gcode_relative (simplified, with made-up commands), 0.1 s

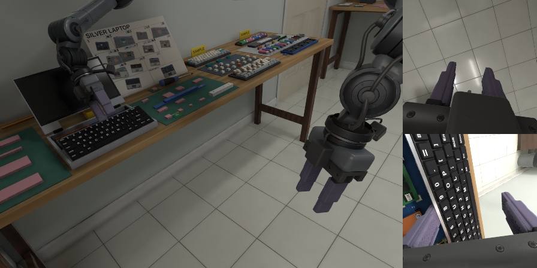R 596 -301 84, 17 62 -77, 20 74 64, 94. L 650 322 77, 19 -18 -97, -70 -72 0, 43. Base. Camera 1021 334 446, -69 -46 -55, -51 86 -8

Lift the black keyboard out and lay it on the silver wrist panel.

T1 G91 G1 X-0.8 Y-1.5 Z-2.9 A0.0 B0.0 C0.0 S93.8
